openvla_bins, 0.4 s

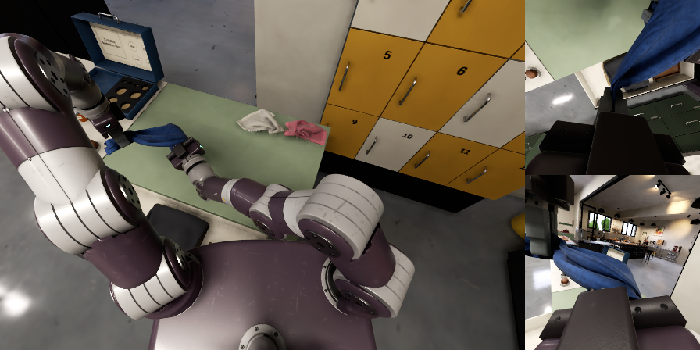R -284 -136 725, -60 -77 23, 78 -62 -4, 9. L -406 -100 683, 0 49 87, 61 69 -38, 8. Base. Head 0 60. Camera 1066, 0 -50 -87

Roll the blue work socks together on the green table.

128 128 128 99 89 139 1 133 126 130 128 128 128 13 128 128 128 128 128
